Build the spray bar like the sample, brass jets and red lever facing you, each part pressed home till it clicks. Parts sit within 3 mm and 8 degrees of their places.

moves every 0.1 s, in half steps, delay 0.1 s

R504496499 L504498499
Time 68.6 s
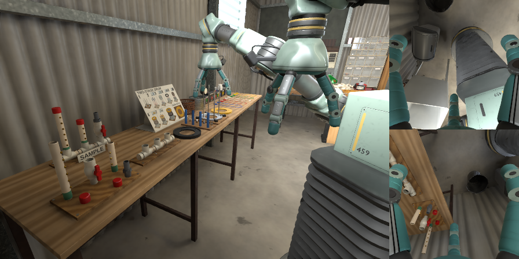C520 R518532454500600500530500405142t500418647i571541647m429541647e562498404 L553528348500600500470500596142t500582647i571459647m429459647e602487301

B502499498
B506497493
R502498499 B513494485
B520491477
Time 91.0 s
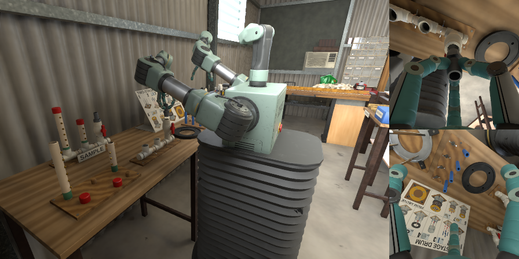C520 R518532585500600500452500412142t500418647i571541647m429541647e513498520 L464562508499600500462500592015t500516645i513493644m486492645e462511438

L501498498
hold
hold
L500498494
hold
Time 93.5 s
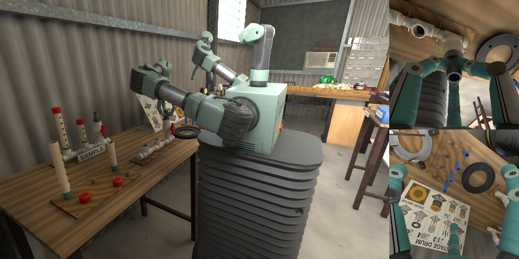C520 R518532585500600500452500412142t500418647i571541647m429541647e513498520 L463572508500600505462496592014t500514643i512493643m486492644e457519435

L503538497
L503538495
hold
hold
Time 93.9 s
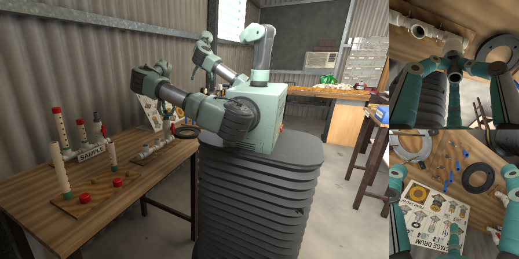C520 R518532585500600500452500412142t500418647i571541647m429541647e513498520 L463572507499600505462495592014t500515643i512494643m486493643e457519435

L503524497e497522505
L503510497e499514504
L503500497
L503492497
L503492497
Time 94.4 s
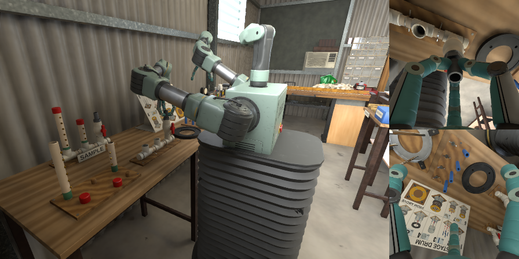C520 R518532586500600500452500412142t500418647i571541647m429541647e513498520 L463572508500600504462497592014t500515643i512494643m485492644e457519435

hold
hold
hold
hold
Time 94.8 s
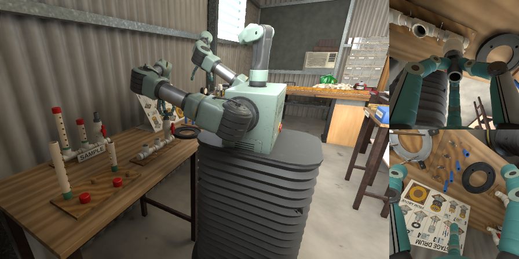C520 R518532585500600500452500412142t500418647i571541647m429541647e513498520 L463571508500600503462497592014t500515644i512494643m486492644e457519436

Lt500473482i467519471m535520470
L503496497t500490495i487507493m514508493
Lt500501500i500500501m500500501
Lt500502500i501499500m499499500
L501496498t500502499i502499499m498499499
L501492498t500502499i502498499m497498499
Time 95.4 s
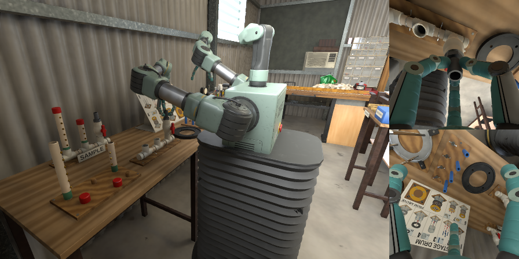C520 R518532585500600500452500412142t500418647i571541647m429541647e513498520 L463571507500600503462497592019t500518645i515493645m484492645e457519436

L501470496t500510501i509494501m491494501
L500446494t500511502i511492502
L490434478t500508502i509494502
L475438455500496500500m497498501
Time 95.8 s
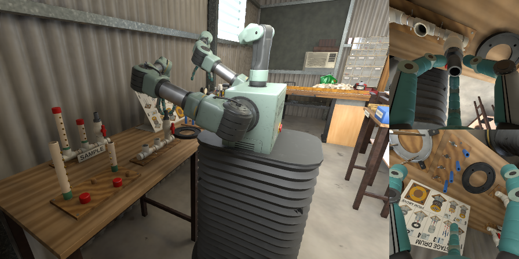C520 R518532585500600500452500412142t500418647i571541647m429541647e513498520 L463566507500600503462497592039t500528645i523487645m476487646e459514435

L449456418500488500500t500501501m498499501
L428474387500478500500
L414492364499472498500
L412502356498468499500
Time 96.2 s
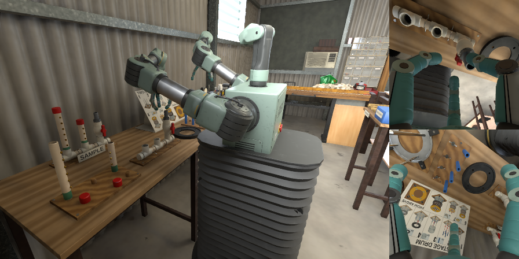C520 R518532585500600500452500412142t500418647i571541647m429541647e513498520 L455559494500600503455497589044t500530647i526485646m474485646e453511419

L412508356498468499500
L414512357498468499500
L414516355498468499500e478526378
L414518355496468499500
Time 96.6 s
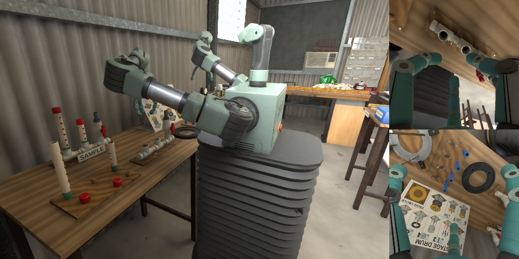C520 R518532585500600500452500412142t500418647i571541647m429541647e513498520 L439561470500600502439498579044t500530647i526485646m474485647e447513396

L412524358496466499500
L413528362496468501500
L423538376498474501500
L436544393498480501500
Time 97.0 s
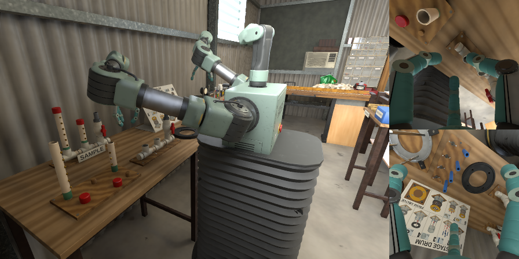C520 R518532585500600500452500412142t500418647i571541647m429541647e513498520 L426564449501600501426500568044t500530647i526485646m474485647e446516381

L458548428
L477544461498494501500
L492530486
hold
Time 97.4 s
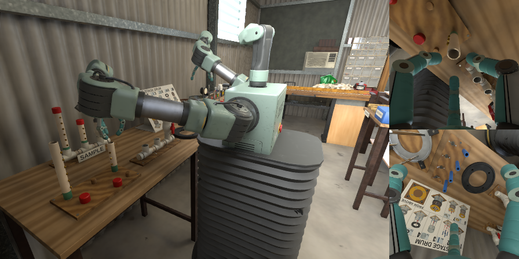C520 R518532585500600500452500412142t500418647i571541647m429541647e513498520 L417572434501600500421500561044t500530647i526485646m474485647e447522370

hold
L504498501
hold
L504500501t500497500i497501500m503501500
L502512501t500492498i492505498m509505497
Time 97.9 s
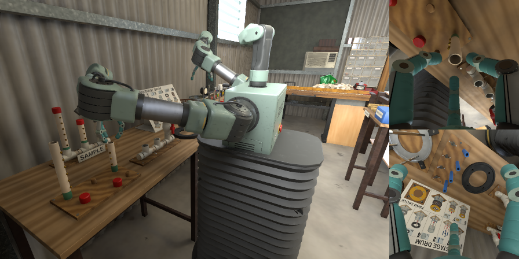C520 R518532585500600500452500412142t500418647i571541647m429541647e513498520 L416575433500600500420500561044t500530647i526485646m474485647e447523370

L502526501t500498500i498501500m502501500
L502540501t500491497i490506496m511506496
L502546501t500502501i502499501m497498501
L502542501
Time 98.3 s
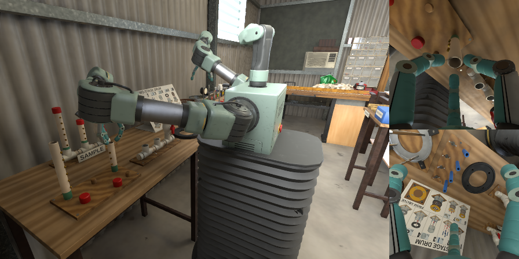C520 R518532585500600500452500412142t500418647i571541647m429541647e513498520 L417579434500600500421500561032t500524646i521488645m480488645e446525370

L502532501t500500501i501499502m499500502
L502518501t500496500i493504501m504502501
Lt500496500m508504500
Lt500496500i496502500m504502500
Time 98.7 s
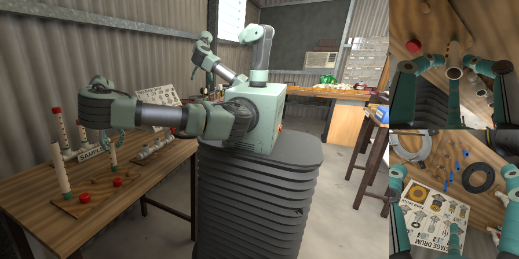C520 R518532585500600500452500412142t500418647i571541647m429541647e513498520 L416585434500600500420501561027t500522646i518489647m481489646e445529370

Lt500496500i498502500m503502500
Lt500495498i492505496m507504497
Lt500484492i477513486m522513487
Lt500474484i466519473m533519474
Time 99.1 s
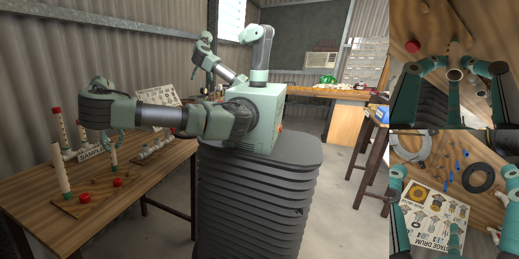C520 R518532585500600500452500412142t500418647i571541647m429541647e513498520 L416585434500600500421500561022t500520647i516491647m484490647e445529369

L502494499t500472482i465520470m535521470
L502472499i466519471
L505448503500498500500
L519428524501490502500
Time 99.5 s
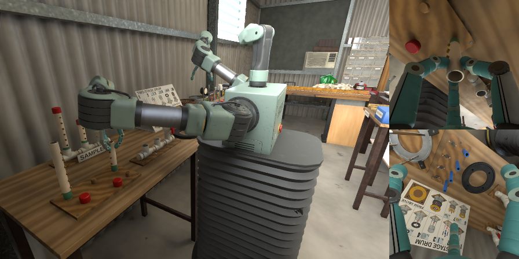C520 R518532585500600500452500412142t500418647i571541647m429541647e513498520 L416585434500600500421501561018t500518645i514492645m485490646e445529369

L536422548500476500500
L556428578500456500500
L568438600500438500500
L578450614500426500500
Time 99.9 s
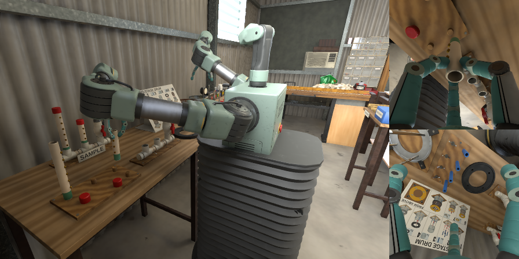C520 R518532585500600500452500412142t500418647i571541647m429541647e513498520 L421573440500600500414500551018t500518645i514492645m485490646e446522375

L581456617500422500500
L585462618500420500500
L585466618500420500500
L586474620500420500500
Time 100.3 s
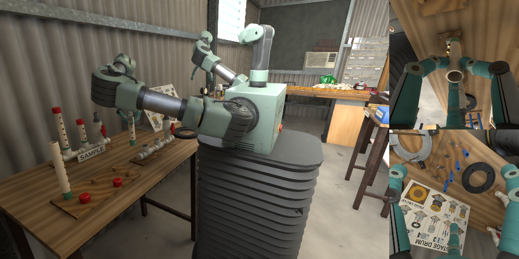C520 R518532585500600500452500412142t500418647i571541647m429541647e513498520 L434565460500600500400500510018t500518645i514492645m485490646e445518391

L583480616500422500500
L577494608500434500500e519518617
L564508591500448500500e518524599
L543526561500468500500
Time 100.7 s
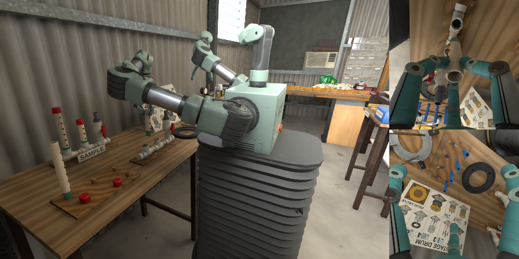C520 R518532585500600500452500412142t500418647i571541647m429541647e513498520 L449562482500600499408500462018t500518645i514492645m485490646e449519416

L523532531
L508526508
L504512499502500499500t500474484i466518472m534522470
hold
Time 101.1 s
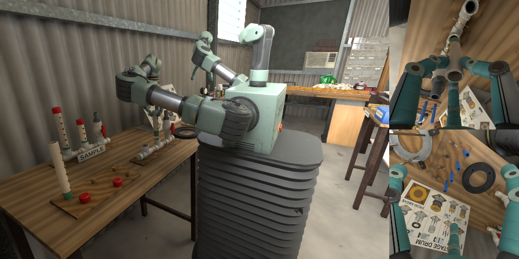C520 R518532585500600500452500412142t500418647i571541647m429541647e513498520 L453567489500600499412500452018t500518645i514492645m485490646e449523420

hold
hold
L501508496504498499500
L500516494506496500500
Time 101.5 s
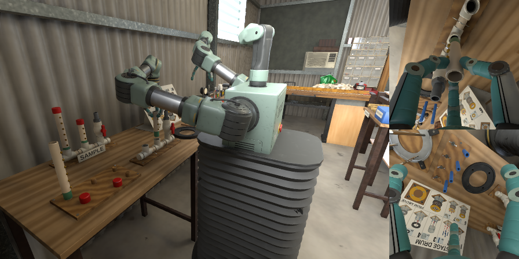C520 R518532585500600500452500412142t500418647i571541647m429541647e513498520 L453567488500600500412500452018t500518645i513492645m485490646e449523420

L500524492506496500500
L500524494
L501528496
L501530498
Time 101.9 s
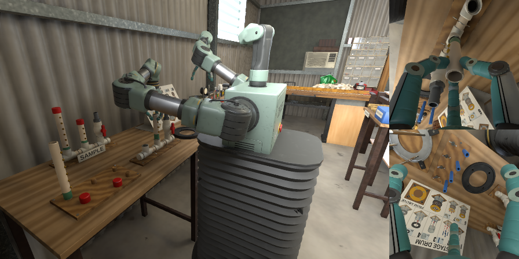C520 R518532585500600500452500412142t500418647i571541647m429541647e513498520 L453572488500600503413502451018t500518645i513492645m485490646e447528418

L502522499
L501512498
Lm534523469
hold
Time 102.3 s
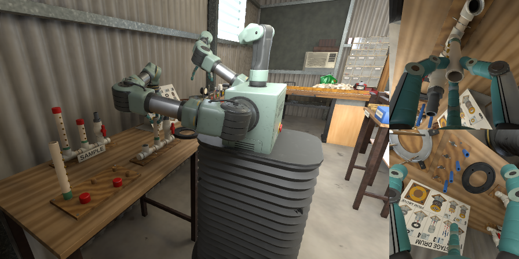C520 R518532585500600500452500412142t500418647i571541647m429541647e513498520 L453575488500600503413502451018t500518645i513492645m485490646e447530417

hold
L501500498t500470480i462521465m538525462
L501506498t500465474i459523456m542527453
L501514498t500464473i458524455m543527451
L501522498
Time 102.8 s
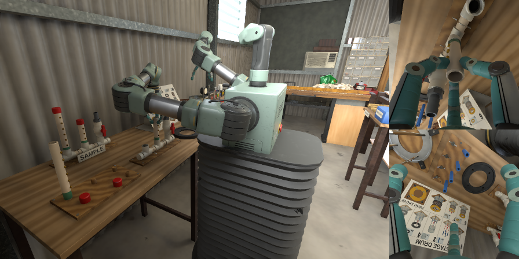C520 R518532585500600500452500412142t500418647i571541647m429541647e513498520 L453576488500600503413502451018t500518645i512492645m485491646e446531417

L501528498
L501534498
L499538498i459525454m543526453
L499540498
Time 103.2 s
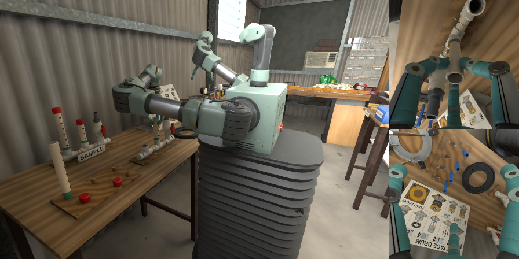C520 R519532585500600500452500412142t500418647i571541647m429541647e513498520 L453577488499600504413501451017t500517644i512491644m485490645e446532417

hold
hold
Li460525456m543525455
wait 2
L498522499
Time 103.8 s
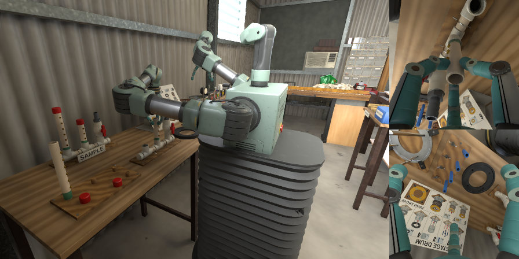C520 R518532585500600500452500412142t500418647i571541647m429541647e513498520 L453577488499600504413501451017t500518644i512492644m485490645e446532417

L498510499
L499500498
L499492498
L499492498
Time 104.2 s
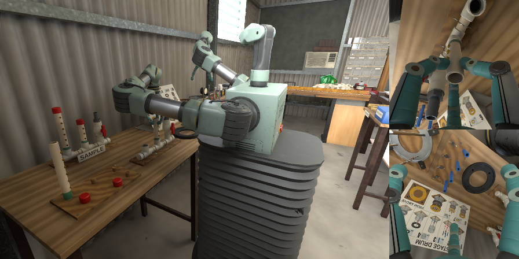C520 R518532585500600500452500412142t500418647i571541647m429541647e513498520 L453577488500600503413502451018t500518644i512492644m485490645e446531417

hold
hold
Lt500471482i465521469m536522469
L500496500t500489495i486508492m515509492
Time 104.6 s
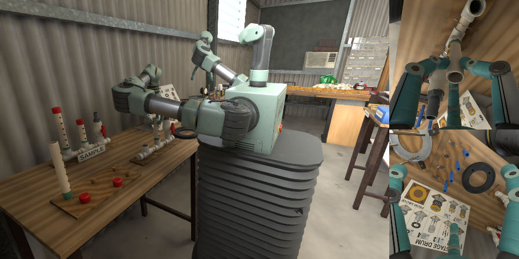C520 R518532585500600500452500412142t500418647i571541647m429541647e513498520 L453577488500600503413502451018t500518644i512492644m485491645e446531417

Lt500501500i500499500m500499500
L500498500t500502500i501499500m499499500
L500496500t500503499i502499499m498499499
L500490500t500503499i502499499m497499499
L501466498t500509501i510495500m491496500
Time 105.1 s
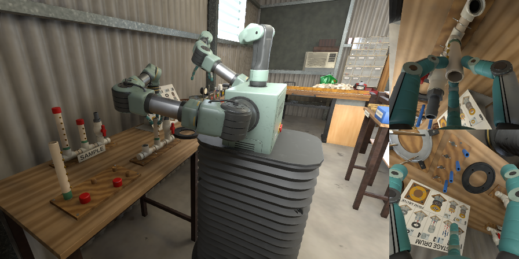C520 R518532585500600500452500412142t500418647i571541647m429541647e513498520 L453576488500600503413502451025t500522644i516490645m483489645e447530417

L500438494t500508502i512494501m492496501
L489410476500496500500t500505502i510495501
L474400451500492500500t500502501i504498501
L451408416500482500500
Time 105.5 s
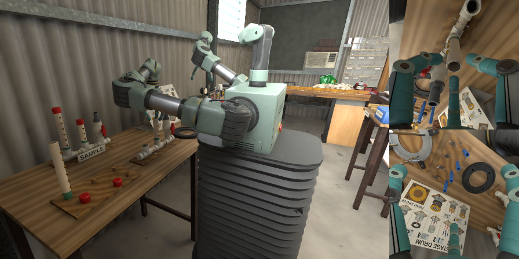C520 R518532585500600500452500412142t500418647i571541647m429541647e513498520 L452566486500600503413501450044t500529646i527485646m475485646e448522415

L433424388499472498500
L421444368499464498500
L417458361499462498500
L417468359498460501500e499492387
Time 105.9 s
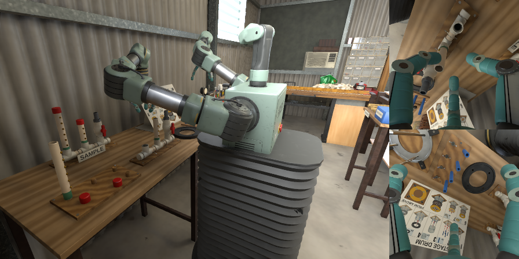C520 R518532585500600500452500412142t500418647i571541647m429541647e513498520 L442555471500600503421502439044t500530646i527484646m475485646e447516402

L417474359498460501500
L414480357498460501500
L414482357498460499500
L414486357498460499500
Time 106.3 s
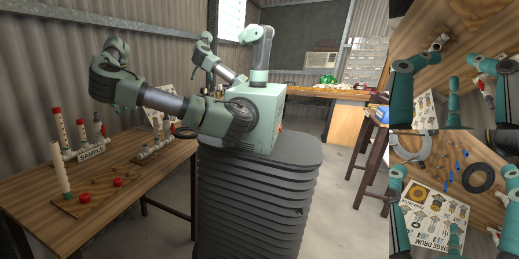C520 R518532585500600500452500412142t500418647i571541647m429541647e513498520 L426550444500600502439502420044t500530646i527484646m475485646e448514377

L417486359498460501500
L415490359498460501500
L415492359498460501500
L415498359498462501500
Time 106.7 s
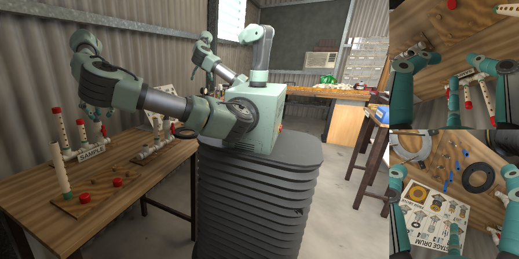C520 R518532585500600500452500412142t500418647i571541647m429541647e513498520 L413548423500600502457502410044t500530646i527484646m475485646e450513367

L418502363496464501500
L425510375496472501500
L439518394498480501500
L458528428499490502500
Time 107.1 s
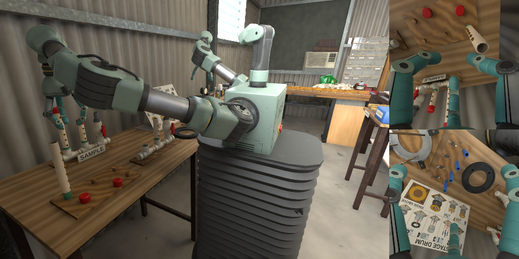C520 R518532585500600500452500412142t500418647i571541647m429541647e513498520 L398549399501600501477501403044t500530646i527484646m475485646e453513360

L479534460
L494526485
L501512498
hold
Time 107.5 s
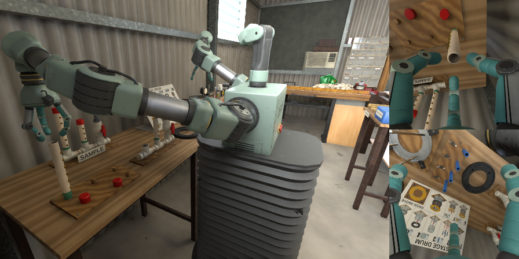C520 R518532585500600500452500412142t500418647i571541647m429541647e513498520 L392555389500600500482500402044t500530646i527484646m475485646e452516358

hold
hold
hold
hold
L505496503
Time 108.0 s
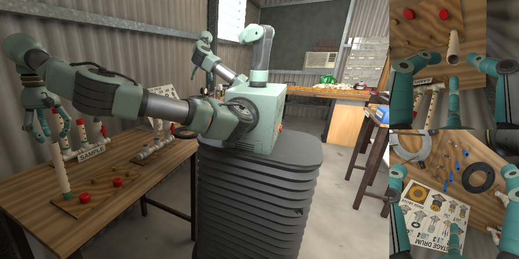C520 R518532585500600500452500412142t500418647i571541647m429541647e513498520 L392555390500600500482500402044t500530646i527484646m475485646e452516358

L505496505
hold
hold
hold
L504510501t500499500i499501500
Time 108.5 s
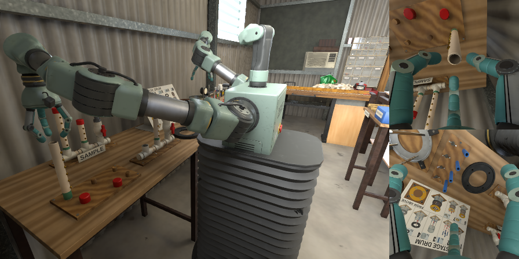C520 R518532585500600500452500412142t500418647i571541647m429541647e513498520 L392555390500600500482500402044t500530646i527484646m475485646e452516358

L504524501t500498499i496502499m503502499
L504540499t500488496i484509494m515509494
L504546499t500497499i496502499m503502499
L504542499t500487496i485509493m515509494
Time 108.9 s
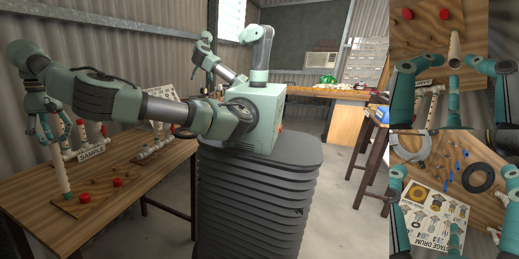C520 R518532585500600500452500412142t500418647i571541647m429541647e513498520 L392560390500600500482500402025t500522644i517490643m483490643e452520356

L504532501t500503503i503498504m496498504
L504516501t500498503m500500504
Lt500495498i493504497m507504497
Lt500478489i473516483m526515483
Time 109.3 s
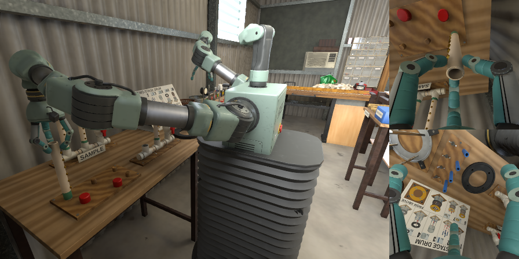C520 R518532585500600500452500412142t500418647i571541647m429541647e513498520 L393565390500600500482500402024t500521646i517490646m483490646e452523355

Lt500475486i468519477m531518477
L504496501i472516481m528517480
L504492501t500479489i476514484m525515483
L504472501t500481490i478512486m523514485
L505448505m523515485
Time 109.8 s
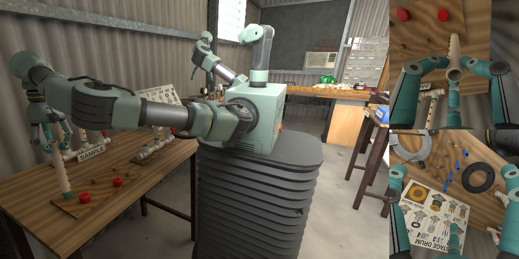C520 R518532585500600500452500412142t500418647i571541647m429541647e513498520 L393565390500600500482500402019t500519645i514492644m485491644e452523354

L517432524500502500500
L534430549500508500500
L555436581500520500500t500480489i476514484m525516482
L570444606500532500500t500477487i473516481m528518479
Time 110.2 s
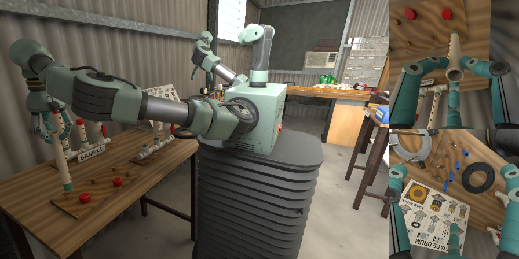C520 R518532585500600500452500412142t500418647i571541647m429541647e513498520 L395555394500600500479500402019t500519645i514492644m485491645e453516358

L580454621500542500500t500474485i470517477m531519475
L583462625499544498500t500473484i469518476m532520474
L584466627500546500500
L584468627500546500500i470518476
